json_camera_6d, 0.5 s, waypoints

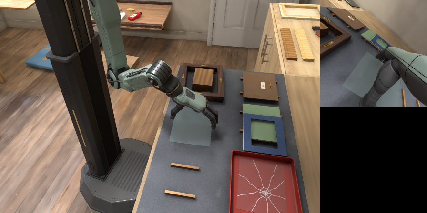R 133 50 1092, 6 73 68, 98 7 -16, 115, tips 20 -27 140, 27 135 144, 6 135 145, -16 134 141. Base. Camera 831, -4 -74 -67
{"arm": {"position": [0.133, 0.050, 1.092], "rotation": [0.167, -0.678, 0.716, 0.984, 0.074, -0.160], "gripper": 0.115, "thumb": [0.020, -0.027, 0.140], "index": [0.027, 0.135, 0.144], "middle": [0.006, 0.135, 0.145], "ring": [-0.016, 0.134, 0.141]}, "base": [0.000, 0.000, 0.000]}

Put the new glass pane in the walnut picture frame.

{"arm": {"position": [0.159, -0.037, 1.171], "rotation": [0.144, -0.684, 0.715, 0.988, 0.055, -0.146], "gripper": 0.115, "thumb": [0.016, -0.009, 0.145], "index": [0.027, 0.119, 0.149], "middle": [0.006, 0.125, 0.147], "ring": [-0.016, 0.128, 0.144]}, "base": [0.000, 0.000, 0.000]}
